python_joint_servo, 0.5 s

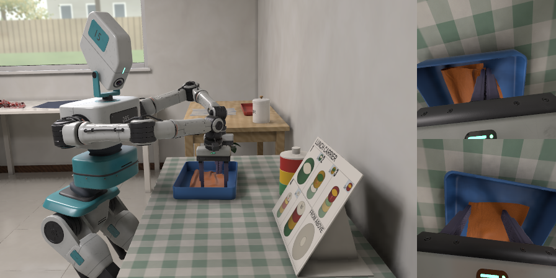R joints 94 2 -96 65 -81 85 -44, 507 38 20, -3 5 -100, -96 -29 1, 80. L joints 115 54 -122 106 -76 71 -27, 451 255 20, 2 -10 -99, 96 29 -1, 2. Torso joints 209. Base. Camera 1054 -1425 571, -35 91 -22, 93 36 -3
right.servo_j([1.642, 0.035, -1.672, 1.142, -1.421, 1.481, -0.768])
right.gripper.move(0.080)
left.servo_j([2.007, 0.938, -2.123, 1.857, -1.321, 1.233, -0.465])
left.gripper.move(0.002)
torso.move(0.209)
base.move(0.000, 0.000, 0.000)

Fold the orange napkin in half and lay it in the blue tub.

right.servo_j([1.637, 0.046, -1.673, 1.164, -1.421, 1.475, -0.758])
right.gripper.move(0.064)
left.servo_j([2.004, 0.938, -2.125, 1.857, -1.324, 1.229, -0.467])
left.gripper.move(0.001)
